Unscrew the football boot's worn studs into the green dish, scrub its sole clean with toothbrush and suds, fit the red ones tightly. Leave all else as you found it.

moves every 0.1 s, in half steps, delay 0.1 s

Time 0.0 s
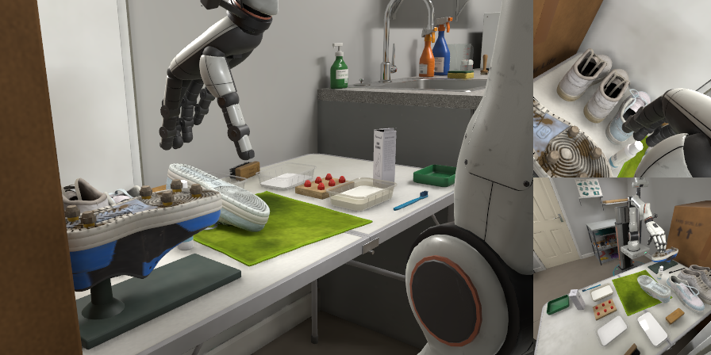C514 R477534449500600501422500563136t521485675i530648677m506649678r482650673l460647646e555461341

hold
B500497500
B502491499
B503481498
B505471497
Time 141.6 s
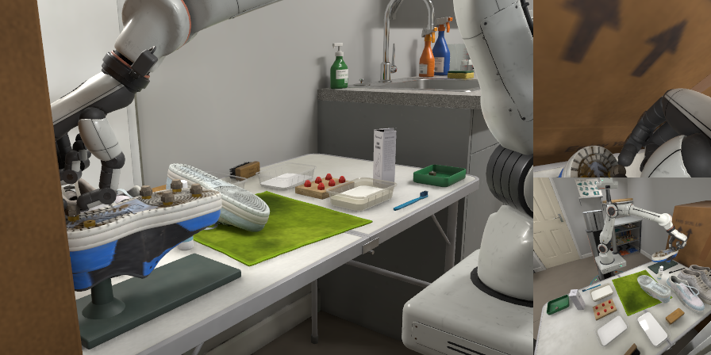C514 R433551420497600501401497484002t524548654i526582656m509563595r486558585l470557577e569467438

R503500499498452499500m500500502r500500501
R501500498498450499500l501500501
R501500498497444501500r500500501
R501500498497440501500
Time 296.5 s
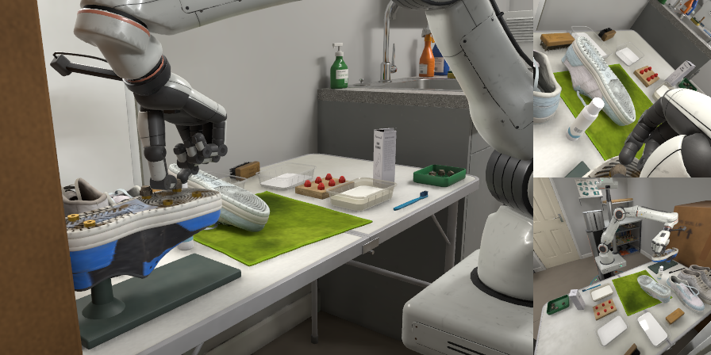C514 R465552452501600504540496591003t525549655i526584657m509562605r486557594l470555585e556474433

Rt499498500i500494500
Rt500500499i500498499
Rt501503498i501497497m500500497r500500497l500501497
Rm500500496r500500496
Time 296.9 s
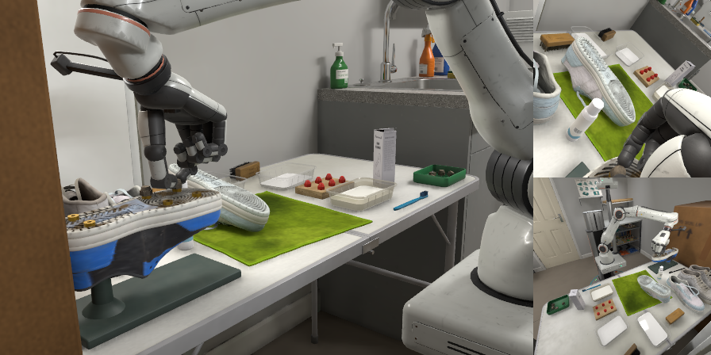C514 R465551452501600504540496591002t524548654i526581657m509562605r486557593l470555585e556474434

R502498501500480500500t500505499i501495498m500500495r500500496l500500496
R502498504500450500500t500505499i501494498m500500495r499501496l500501497
R502498504500426500500t501506499m500500496r499501496l500501497
R502498504500416500500t501507498i501493497m500500496r500501496l501501497
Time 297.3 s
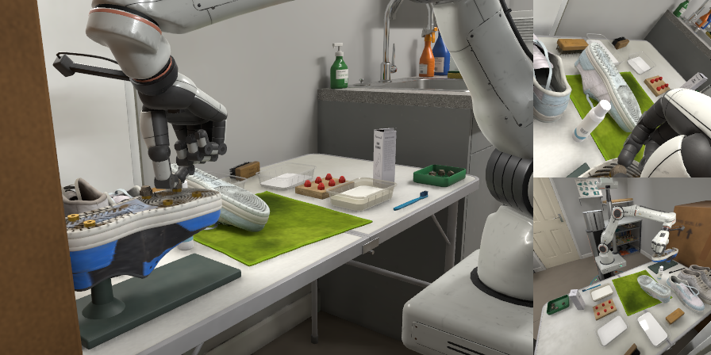C514 R465551452501600504523496597001t524549654i526581657m509562600r486558588l470556580e562471434

R501498503499410502500m500500496r500501497l501501497
R501500503499408502500
R501500503499408502500t502508497i502492496m500501497r500501497l500501497
R501500503499410502500t502509496i502491495m500501497
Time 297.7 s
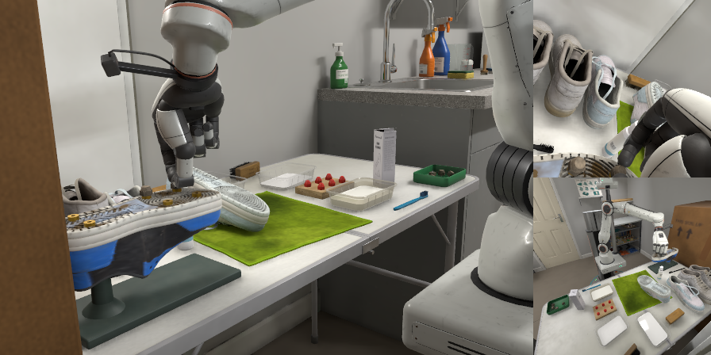C514 R464551452500600503459497591001t524549655i526581657m509562595r486559584l470558577e582463438

R502500501498416503500t502510496m500501497r500501497l500501498
R502500501498430503500
R502500501499440502500i501490495m500501498r499502498l500501498
R500500500499450502500
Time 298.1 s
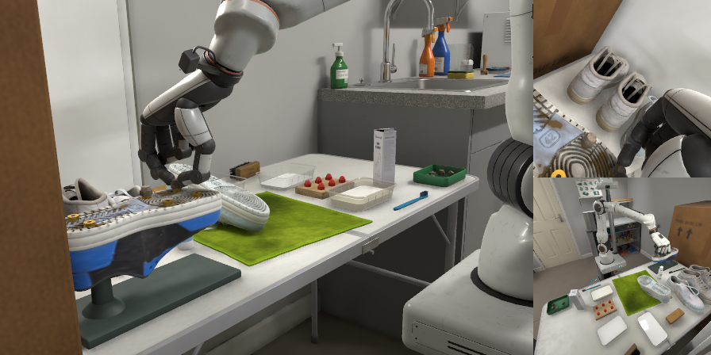C514 R464551453498600502414497550001t524550655i526581657m509563591r486560581l469559574e596460441

R500500500499456502500
R502500501499462502500
R502500501499464502500
R502500501499464502500
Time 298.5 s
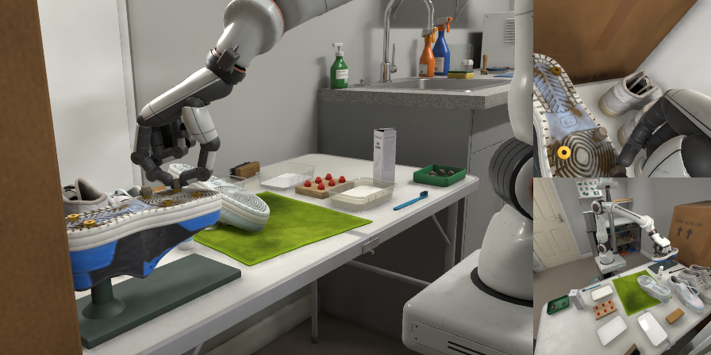C514 R464551453497600502402497517002t524550655i526581657m509564590r485561580l469560572e598460442

R500500500499464502500
R500500500497462501500
R500500500498458499500
R501500498500454500500
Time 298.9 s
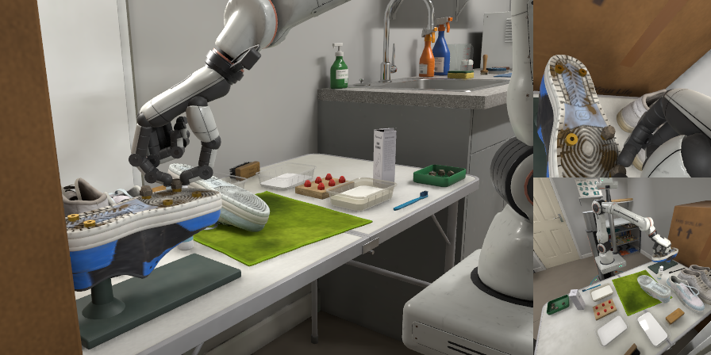C514 R463551453497600501401497490002t524550655i526581657m509564590r485561580l469560572e596461443

R501500498499448502500
R501500498497444501500
R501500498498438499500
R501500498498430499500
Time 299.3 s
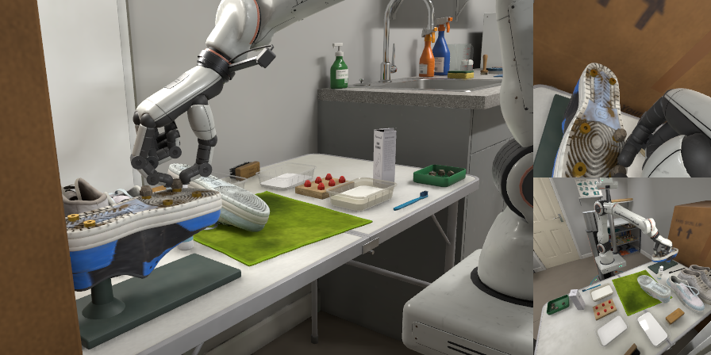C514 R463551452497600500412497453002t524549655i526581657m509564590r485561580l469560572e588462446

R499500497498422499500
R501500498498416499500
R502500497499412497500
R502500497499412497500
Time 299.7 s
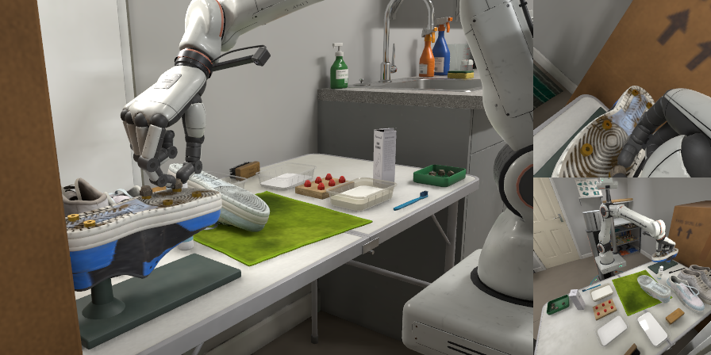C514 R463551452497600498459497409002t524549655i526581657m509564590r485561580l469560572e567469454

R502500497499414497500
R502500497500424496500
R502500497500440496500
R503500499500466496500
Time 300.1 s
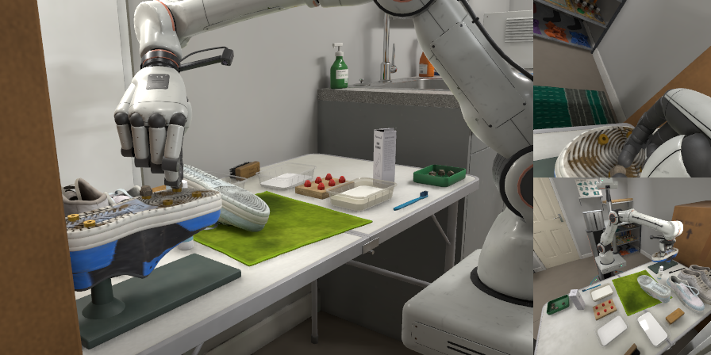C514 R463551451498600497513498401002t525549655i526581657m509564590r485561580l469560572e553478456

R503500499
hold
hold
Rt500507497i501493497r500500499
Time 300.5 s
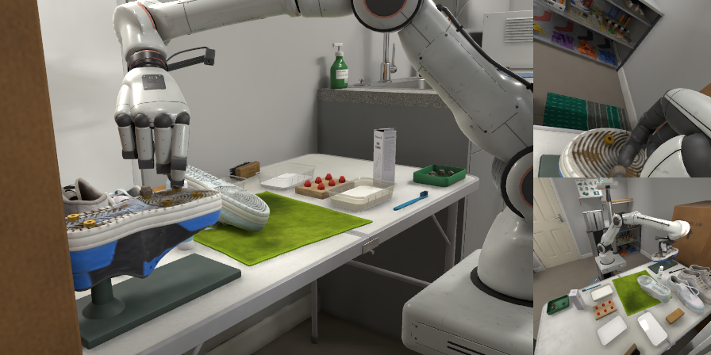C514 R463551451500600497528497404002t525549655i526581657m509564590r485561580l469560572e548482457

R503498499501504498500t500502499i500498499
R502494501501526498500t500499500i500501500r500500501
R503490502502552501500t500499500i500502500r500500501
R504488505502570501500t500498500i500503500
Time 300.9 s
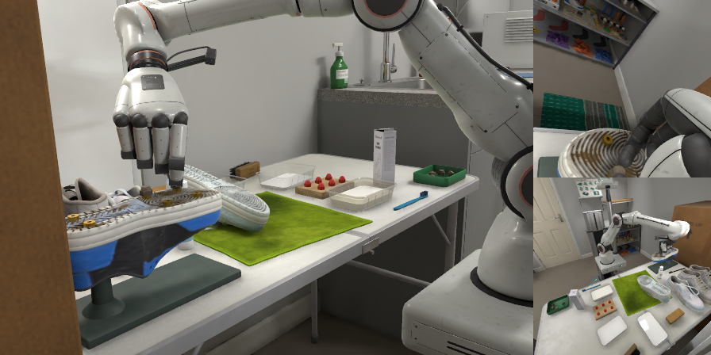C514 R463551451501600497514497401003t525548655i526581657m509564590r486561580l469560572e553478456

R504492505501582503500t500496500i499506500m500499503r500499502l500499502
R504496505501588503500i499506500m500499508r500498506l501498505
R505496503502588504500t500499500m500499508l502496506
R504496505502586504500m500500509r500499503l500499505
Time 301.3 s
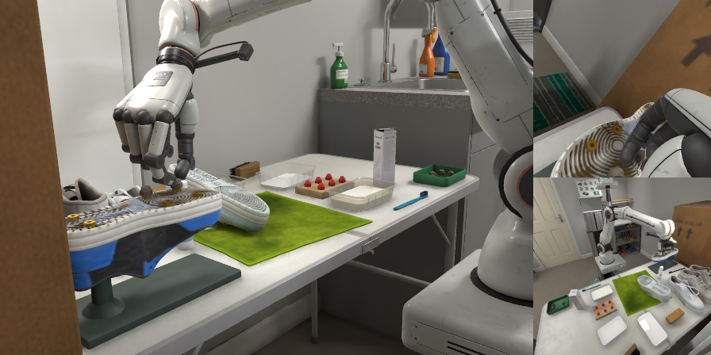C514 R463550452500600497456498410009t525545655i525588657m509563595r486559585l469558576e571467452

R505496503501584505500i500500499m500500503r500497505l500500504
R505496503502576504500m499500503r500497505l500501504
R505496503502568504500m499500503r500498504
R505496503502560504500r500500503l501500502
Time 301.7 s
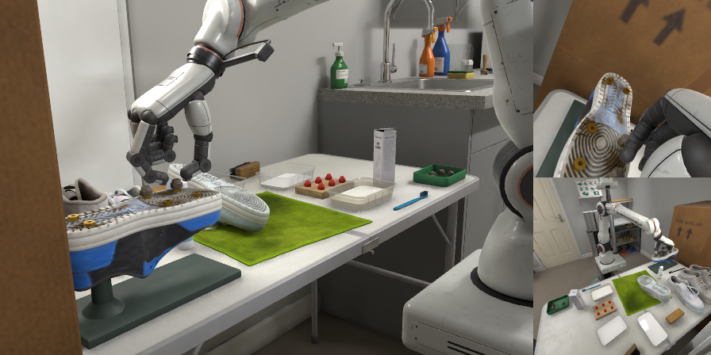C514 R463550452499600498416498446009t525545655i525588656m509563601r486556590l469557581e585462447

R506496501503554502500m500500503r500501502
R504496500503548502500r500501502l501499501
R502496501503542502500m500500502l500499501
R502496501503540502500
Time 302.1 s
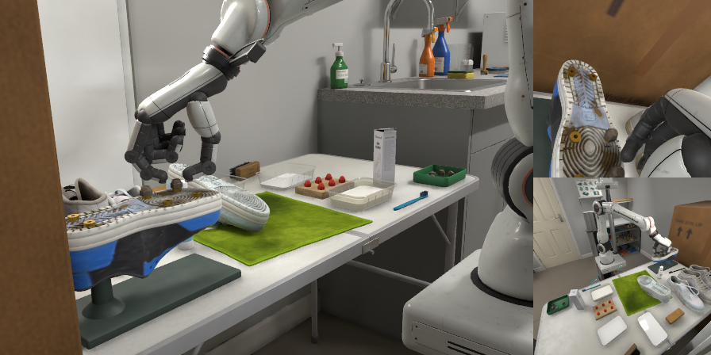C514 R464550452497600499401497488009t525545655i525589657m509562604r486557593l470556584e596461443

R502496501503538502500m500500501
R504498500503536502500
R504498500503538502500
R503498499502540501500
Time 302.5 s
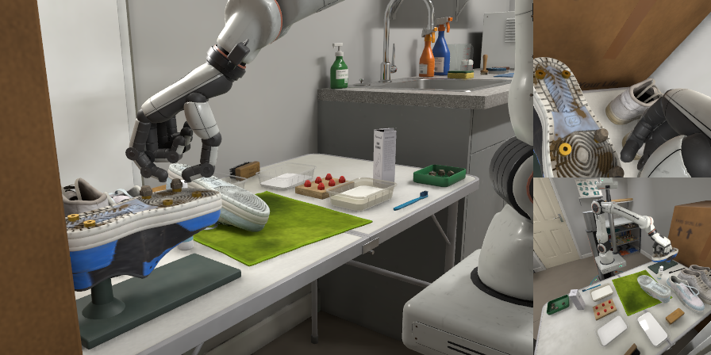C514 R464550453497600500401497513009t525545655i525589657m509562605r486557594l469556584e599460442

R502496501503542499500
R502496501503550499500
R502498501503556499500
R502498501503570499500
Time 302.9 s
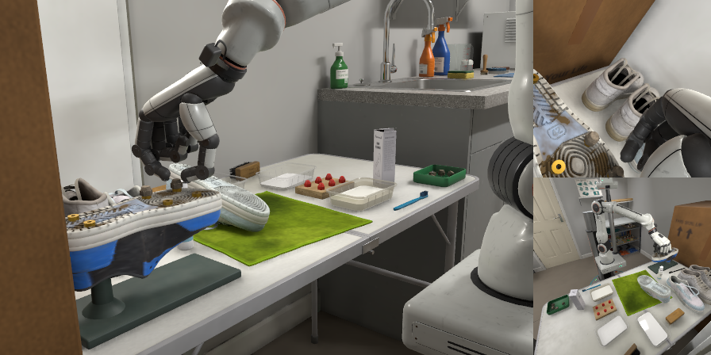C514 R464550452497600501411497545009t525545655i525589657m509562605r486557594l469556584e598460441

R503496499503584499500
R501496498504590500500
R501498498503592499500
R501500498503590499500
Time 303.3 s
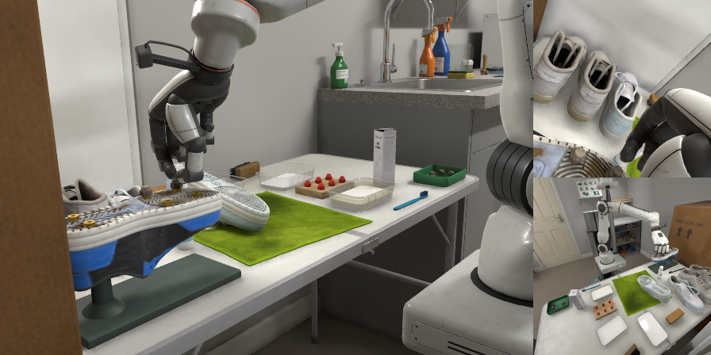C514 R465549452497600503451497587009t525545655i525589657m509562605r486557594l469556584e586462439

R501504498502592497500
R501508498502588497500
R501510498501582498500
R501506498501556498500
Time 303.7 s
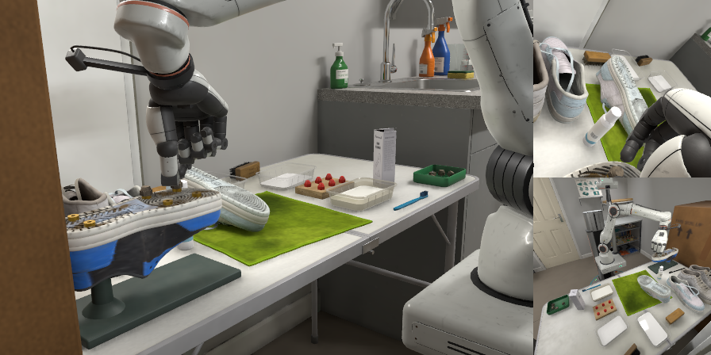C514 R465550452500600504517496599009t525545655i525589657m509562605r486557594l469556584e565469434

hold
hold
R502498501500500500500
hold
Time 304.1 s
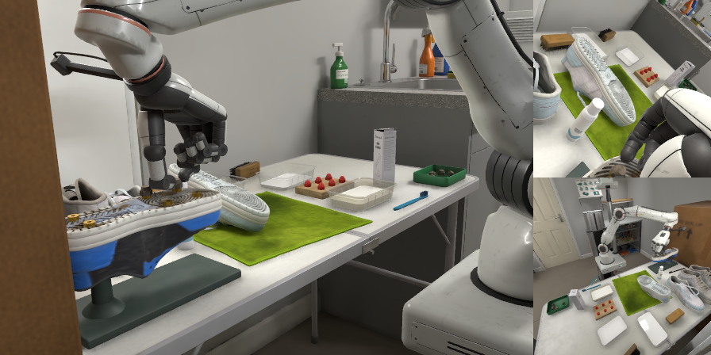C514 R465551452501600504540496591009t525545655i525589657m509562605r486557594l469556584e557474433

Rt500504499i501496500
Rt500505499i501495500
Ri500495500
Rt500499500i500495500
Rt499498500i500495500
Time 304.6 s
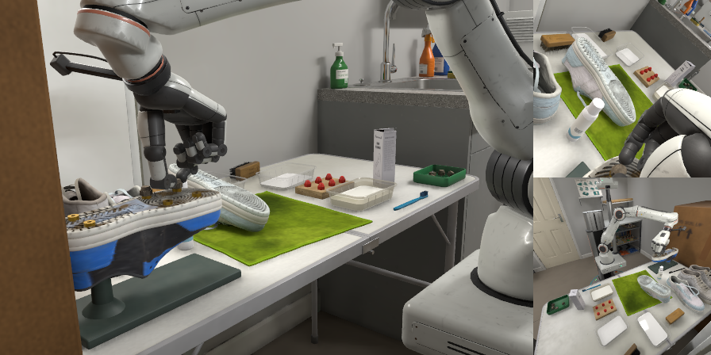C514 R465551451501600504540496591003t525549655i525584657m509562605r486557594l469556584e556474433

Rt500499500i500499500
Rt500503499i500497498m500500498r500501498l501500499
Ri501497498m500500496r500501497l501500497
Rt501504499i501496498m500500496r500500496l501501496
Rm500500496r500500496
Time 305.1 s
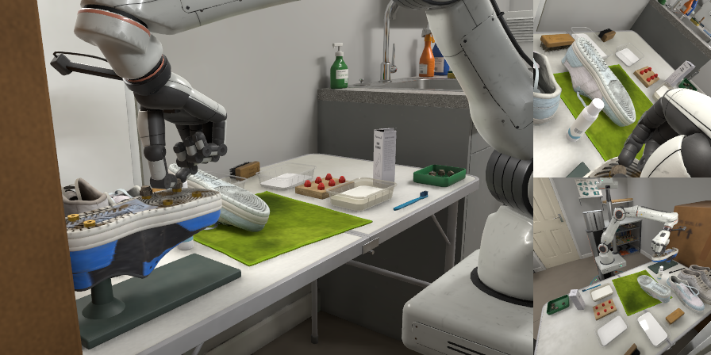C514 R465551452501600504540496591002t524548654i526582656m509562603r486557592l470556583e557474433

R502498501500490500500t500504499m500500497r500501497l500500498
R503498502500462500500m500500497r500501497l500500498
R502498504500436500500t501505498i501495498m500500497
R502498504500420500500t501506498i501494498m500500497r499501497l500501498
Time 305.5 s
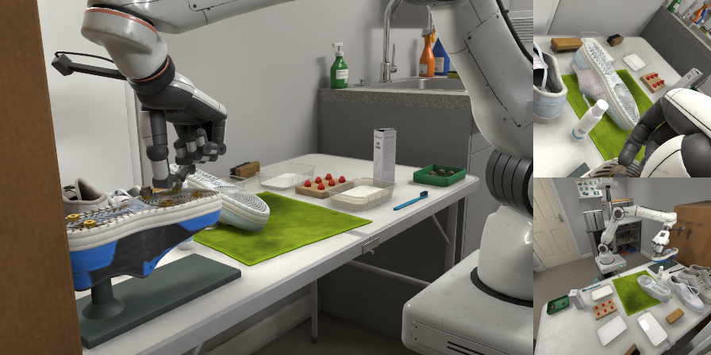C514 R465551452501600504528496596002t524549655i526582656m509562599r486558588l470557579e560472434

R502500504500410500500
R502500504499408502500t502507497i501494497m500501497r500501497l500501498
R502500504499410502500t502508497i501493497m500501497r500501497l501501498
R501500503499412502500
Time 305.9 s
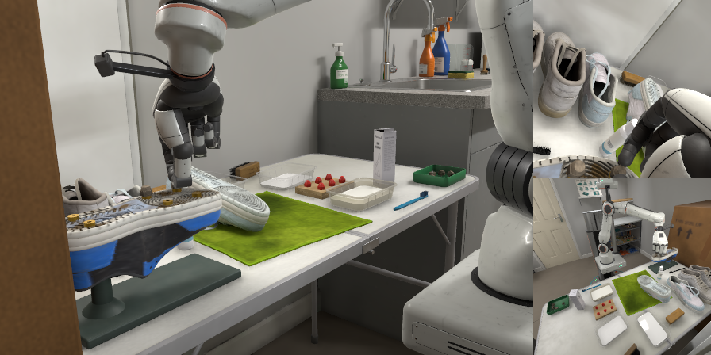C514 R464551452499600504465496593002t524548655i526582657m509562595r486559585l469558577e580463437

R501500503499412502500t501510496i501492496m500501497r500501497l501501498
R502500501499422502500
R502502501499436502500m500501497r499502498l500500498
R502502501499446502500
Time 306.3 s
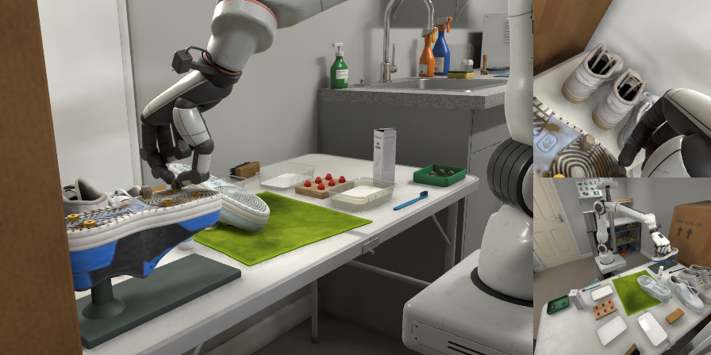C514 R464551452498600503416497554003t524549655i526582657m509564591r486560581l470559574e595461441

R502500501499454502500
R501500503499460502500
R501500503497462501500
R502500501497464501500
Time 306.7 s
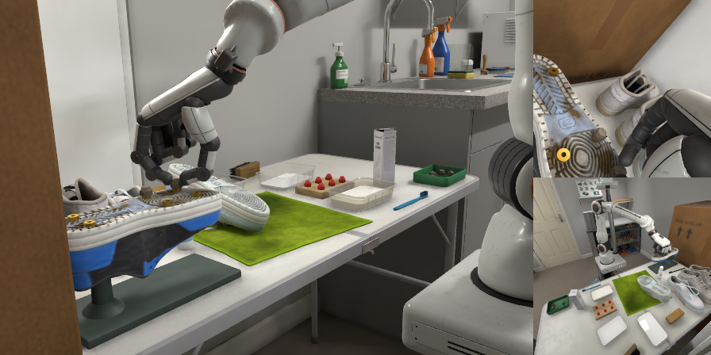C514 R464551452497600502402497520003t523549655i526582656m509564589r485561580l469559573e598460442

R502500501497464501500
R502500501499462502500
R502500501499460502500
R502500501498458499500
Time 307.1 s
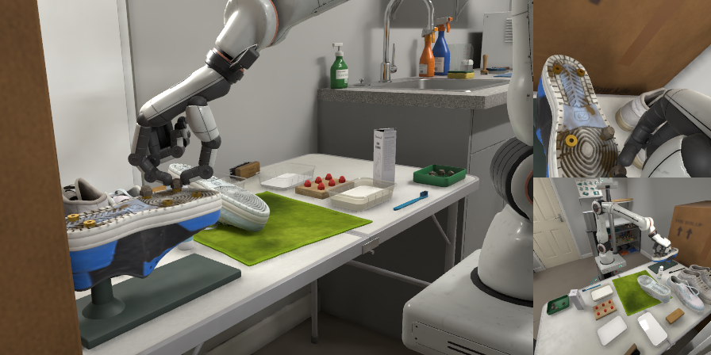C514 R463551453496600501400497492003t523549655i526582656m509564589r485561580l469559573e596460443

R500500500498452499500
R500500500497444501500t503510495r500500499l500501499
R500500500497440501500
R500500500498434499500
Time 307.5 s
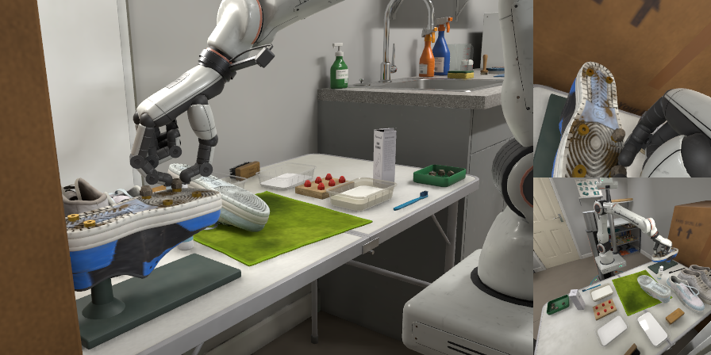C514 R463551452496600500412497452003t524549655i526582657m509564589r485561580l468559572e587462446

R499500497498424499500
R501500498497418498500
R501500498498414496500
R502500497498412496500
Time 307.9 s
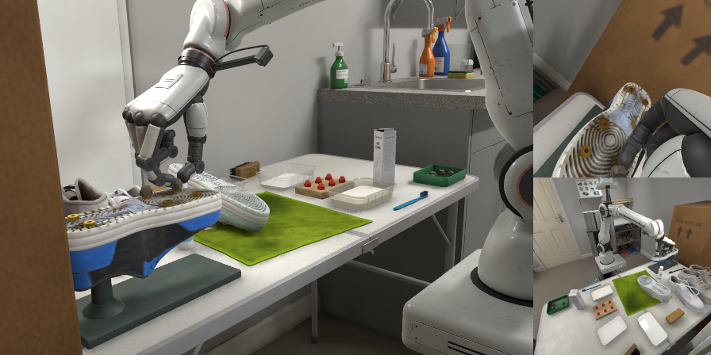C514 R463551452497600499446497416003t525549655i526582657m509564589r485561580l468560572e574466452

R502500497498412496500
R502500497500420496500
R502500497500432496500
R502500497500456496500
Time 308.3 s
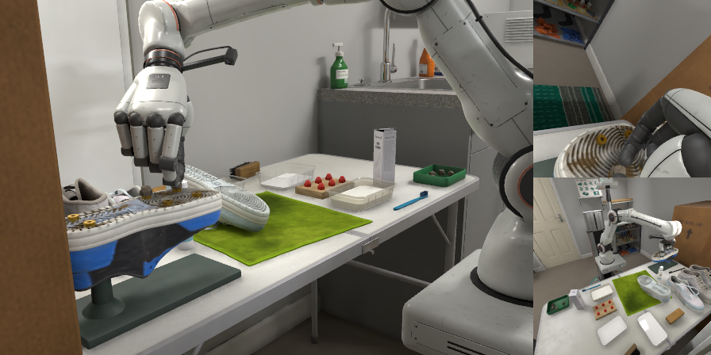C514 R463551451498600498508498400003t525549655i526582657m509564589r485561580l468560572e555477456

R503500499500484496500
R503500499499496497500
R503500499499500497500
hold
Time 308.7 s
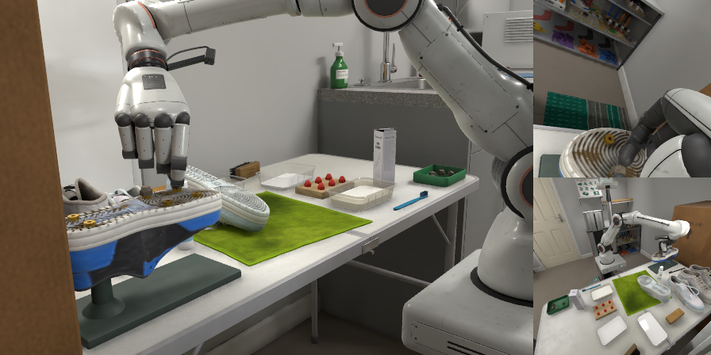C514 R463551451500600497528497404003t525549655i526582657m509564589r485561580l468560572e548481456

Rt501509495i501493497
Rt500504498i500497499
R503498499t500499500i500501500
R502494501500518500500
R502490501500544500500t500498500i500503500
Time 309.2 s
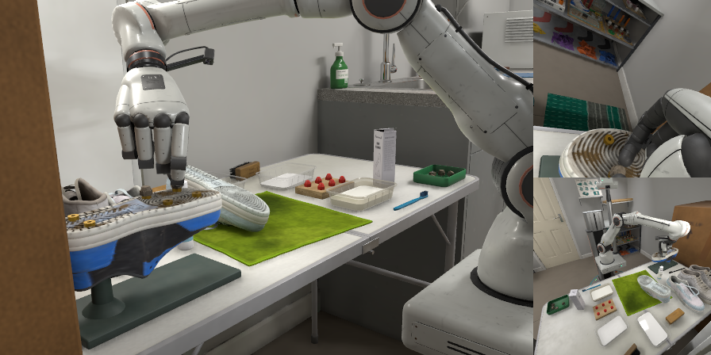C514 R463551451501600497526497404004t525548655i526582656m509564589r485561580l468560572e548482457

R505488503502566501500t500496500i499505500m500499502r500499502l500499502
R505490503501580503500t499498500i499505500m500499508r500500505l501497506
R502492504501586503500m500497511r500498505l501498504
R502494504501588503500m500499510r501495506l502498507
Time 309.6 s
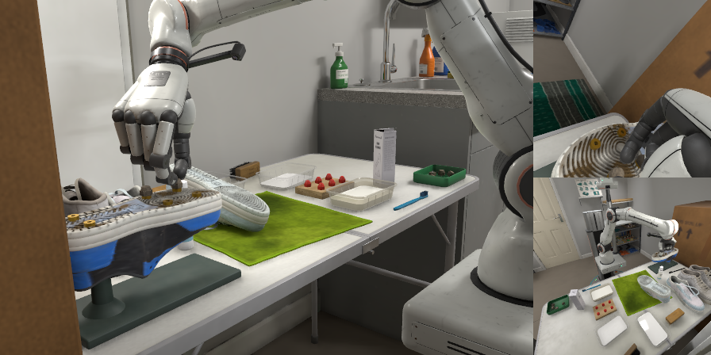C514 R463550452501600498467498406009t524545655i525588657m509562597r486560584l469557577e565470454

R505496503500586504500m500500503r500497506l501500504
R505496503501584505500m500500503r500498505l500501504
R505496503501578505500m500500503l500500502
R506496501502570504500r500500503l500500502
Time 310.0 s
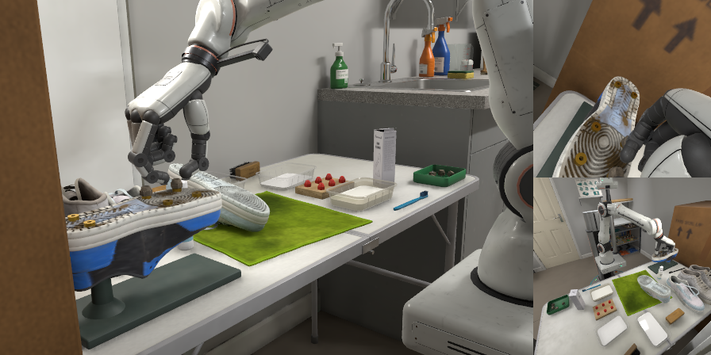C514 R463550452499600498422498437008t524545655i525588657m509561602r486556590l469557582e580464449

R506496501502562504500m500501502l501499501
R504496500502556504500r500501502l501499501
R503496502502550504500l501499501
R503496499503544502500r500501501l501499501
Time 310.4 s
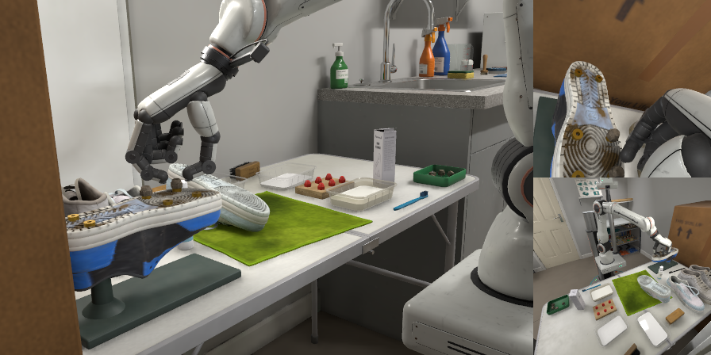C514 R463550453497600499403497478009t524545655i525588657m509562605r486556593l470556584e593461444

R503496499502540501500
R502496501502538501500
R503498502502538501500
R503498499502538501500
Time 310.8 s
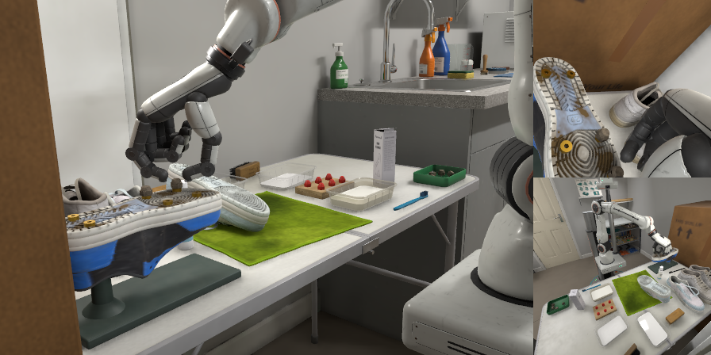C514 R464550453497600500400497508009t524545655i525588657m509562605r486557594l470555584e598460442

R503498499502540501500
R503498499503542499500
R504498500503546499500
R502498501503552499500
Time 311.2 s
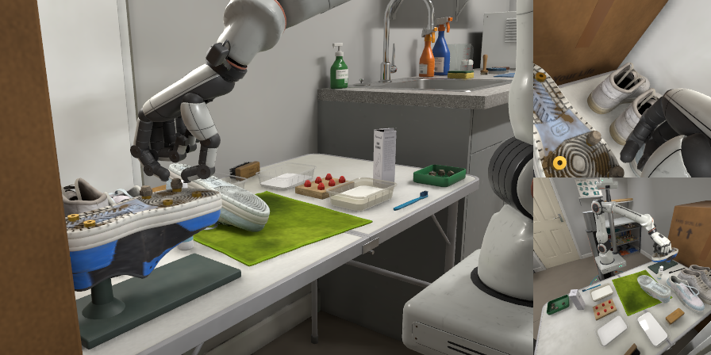C514 R464550452497600501408497538009t524545655i525588657m509562605r486557594l470555584e599460442

R502496501503564499500
R503496499503580499500
R503498499503590499500
R503500499503592499500
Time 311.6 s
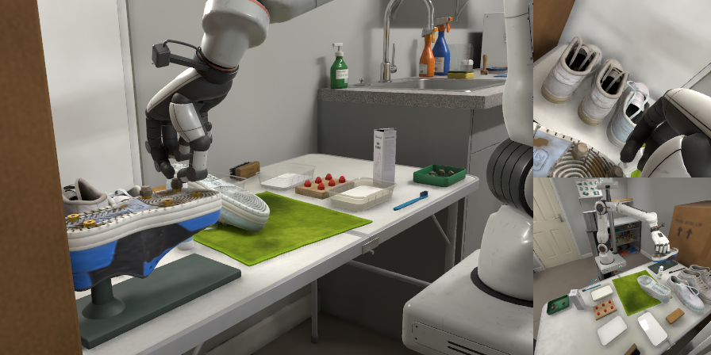C514 R464549453497600502446496584009t524545655i525588657m509562605r486557594l470555584e588462439

R502500497501592498500
R502504497502592497500
R502508497502588497500
R502510497499582497500
